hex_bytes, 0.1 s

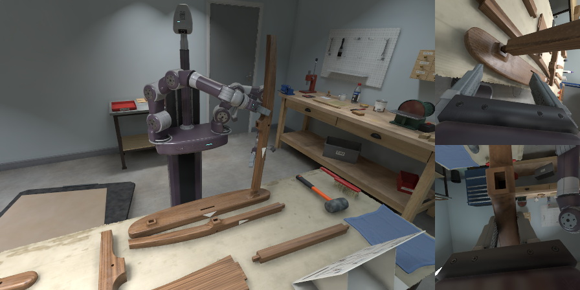R 235 320 1047, 84 43 33, -40 9 91, 39. L 248 711 1160, -24 64 -73, -64 -67 -38, 94. Base. Camera 1588, 1 43 90, 100 -3 0

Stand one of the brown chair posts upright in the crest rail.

8117FF805800800800FFF800800800800800800000800800800
